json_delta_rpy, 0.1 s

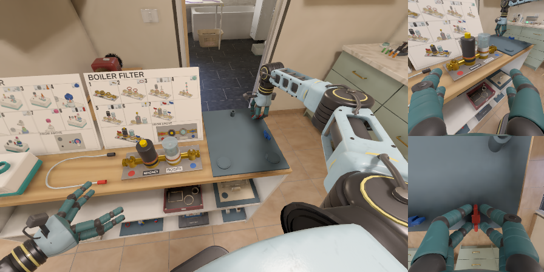R 527 -533 30, 1 0 -100, 93 -38 0, 12, tips 18 -14 132, 19 14 132, -19 15 132, -19 -14 132. L 380 145 99, 50 -81 -31, -85 -52 0, 112, tips 19 66 131, 19 -66 131, -19 -66 131, -19 66 131. Base. Head -27 49. Camera 122 -37 545, 59 -30 -75, -45 -89 0

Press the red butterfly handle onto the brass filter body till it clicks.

{"right": {"grip": 0.00, "thumb": {"thumb_x": 0.0, "thumb_y": 2.5, "thumb_z": -0.4}, "index": {"index_x": 0.0, "index_y": -1.6, "index_z": -0.4}, "middle": {"middle_x": 0.0, "middle_y": -1.7, "middle_z": -0.4}, "ring": {"ring_x": 0.0, "ring_y": 2.7, "ring_z": -0.7}}}
